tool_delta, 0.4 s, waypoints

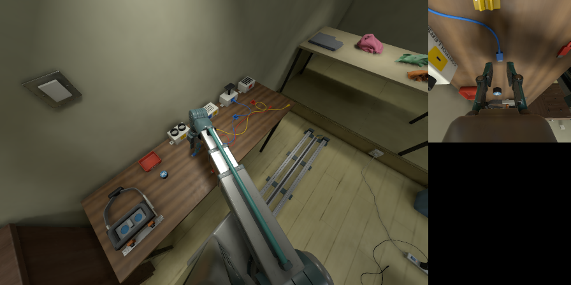R -111 705 397, -17 97 -18, 71 0 -70, 28. Base. Camera 768, 0 85 53, 100 0 0

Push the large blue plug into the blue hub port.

R508501545499500497500 B500500500
